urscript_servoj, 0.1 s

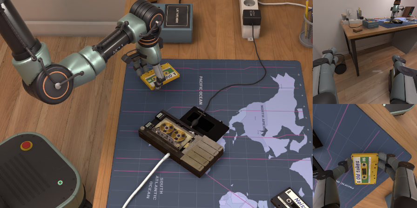R joints 0 24 99 26 -97 -80, 418 -358 45, 0 2 -100, 10 99 2, 59, tips 0 -38 145, 12 38 146, -12 38 146. L joints 28 32 23 102 -94 -37, 503 355 78, 33 -90 -28, -94 -33 -4, 126, tips 0 75 145, 12 -74 147, -12 -74 147. Torso joints 757. Camera -249 -1206 1137, 42 52 -75, 75 -66 -4
servoj([-0.0021, 0.4255, 1.7204, 0.4481, -1.7006, -1.4014]) # right
rq_move(136) # right
set_thumb([0.000, -0.038, 0.145]) # right
set_index([0.012, 0.038, 0.146]) # right
set_middle([-0.012, 0.038, 0.146]) # right
servoj([0.4806, 0.5554, 0.3936, 1.7777, -1.6368, -0.6414]) # left
rq_move(0) # left
set_thumb([0.000, 0.075, 0.145]) # left
set_index([0.012, -0.074, 0.147]) # left
set_middle([-0.012, -0.074, 0.147]) # left
set_torso([0.757])

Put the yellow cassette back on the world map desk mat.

servoj([-0.0056, 0.4043, 1.7269, 0.4266, -1.7083, -1.5570]) # right
rq_move(166) # right
set_thumb([0.000, -0.026, 0.143]) # right
set_index([0.012, 0.030, 0.145]) # right
set_middle([-0.012, 0.029, 0.145]) # right
